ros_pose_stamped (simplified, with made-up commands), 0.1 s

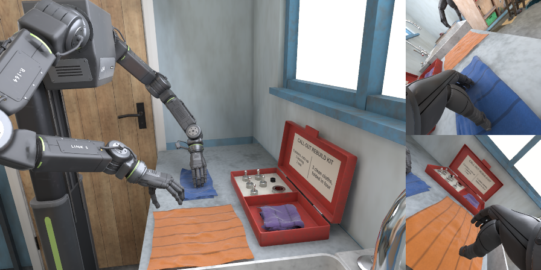R 295 -233 117, 21 0 -98, 98 0 21, 53, tips 13 6 105, 18 72 106, 3 73 106, -11 73 103, -23 74 92. L 390 98 13, 0 0 -100, -1 100 0, 78, tips 12 6 104, 18 -84 106, 3 -84 105, -11 -85 103, -24 -84 88. Base. Camera 348 -926 514, 8 96 -28, 99 -9 -5
right_pose: {position: {x: 0.2953, y: -0.2326, z: 0.1166}, orientation: {x: 0.702, y: 0.705, z: 0.074, w: 0.073}}
right_gripper: {position: 0.0535}
right_thumb: {thumb_x: 0.0126, thumb_y: 0.0063, thumb_z: 0.1048}
right_index: {index_x: 0.0179, index_y: 0.0722, index_z: 0.1057}
right_middle: {middle_x: 0.0033, middle_y: 0.0727, middle_z: 0.1055}
right_ring: {ring_x: -0.0106, ring_y: 0.0727, ring_z: 0.1025}
right_little: {little_x: -0.0233, little_y: 0.0744, little_z: 0.0916}
left_pose: {position: {x: 0.3902, y: 0.0982, z: 0.0130}, orientation: {x: 0.005, y: -1.000, z: 0.002, w: 0.001}}
left_gripper: {position: 0.0776}
left_thumb: {thumb_x: 0.0123, thumb_y: 0.0061, thumb_z: 0.1045}
left_index: {index_x: 0.0179, index_y: -0.0841, index_z: 0.1058}
left_middle: {middle_x: 0.0031, middle_y: -0.0842, middle_z: 0.1053}
left_ring: {ring_x: -0.0108, ring_y: -0.0851, ring_z: 0.1025}
left_little: {little_x: -0.0236, little_y: -0.0845, little_z: 0.0876}
base: {forward: 0.0000, left: 0.0000, turn_left: 0.000}

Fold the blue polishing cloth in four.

right_pose: {position: {x: 0.2955, y: -0.2326, z: 0.1165}, orientation: {x: 0.702, y: 0.705, z: 0.074, w: 0.073}}
right_gripper: {position: 0.0532}
right_thumb: {thumb_x: 0.0127, thumb_y: 0.0064, thumb_z: 0.1049}
right_index: {index_x: 0.0178, index_y: 0.0724, index_z: 0.1057}
right_middle: {middle_x: 0.0033, middle_y: 0.0728, middle_z: 0.1056}
right_ring: {ring_x: -0.0107, ring_y: 0.0729, ring_z: 0.1025}
right_little: {little_x: -0.0230, little_y: 0.0748, little_z: 0.0908}
left_pose: {position: {x: 0.3899, y: 0.0986, z: 0.0113}, orientation: {x: 0.005, y: -1.000, z: 0.000, w: 0.001}}
left_gripper: {position: 0.0624}
left_thumb: {thumb_x: 0.0123, thumb_y: -0.0079, thumb_z: 0.1065}
left_index: {index_x: 0.0169, index_y: -0.0781, index_z: 0.1068}
left_middle: {middle_x: 0.0031, middle_y: -0.0802, middle_z: 0.1053}
left_ring: {ring_x: -0.0108, ring_y: -0.0801, ring_z: 0.1025}
left_little: {little_x: -0.0236, little_y: -0.0805, little_z: 0.0896}
base: {forward: 0.0001, left: -0.0001, turn_left: 0.000}
